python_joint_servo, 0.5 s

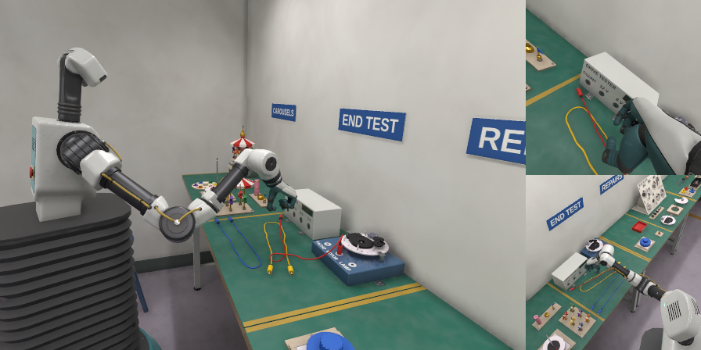R joints 45 40 93 42 -93 14, 581 -439 893, -2 16 -99, 99 -15 -5, 12, tips 18 28 106, 18 66 108, 6 43 74, -10 40 66, -21 39 59. Torso joints 225. Base. Camera -118 -1174 1281, 63 74 -25, 77 -64 3
arm.servo_j([0.778, 0.698, 1.622, 0.732, -1.621, 0.251])
arm.gripper.move(0.012)
arm.move_thumb(0.018, 0.028, 0.106)
arm.move_index(0.018, 0.066, 0.108)
arm.move_middle(0.006, 0.043, 0.074)
arm.move_ring(-0.010, 0.040, 0.066)
arm.move_little(-0.021, 0.039, 0.059)
torso.move(0.225)
base.move(0.000, 0.000, 0.000)

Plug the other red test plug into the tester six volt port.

arm.servo_j([0.898, 0.471, 1.548, 0.411, -1.817, 0.546])
arm.move_thumb(0.018, 0.027, 0.106)
arm.move_index(0.018, 0.067, 0.108)
arm.move_middle(0.006, 0.043, 0.075)
arm.move_little(-0.022, 0.039, 0.059)
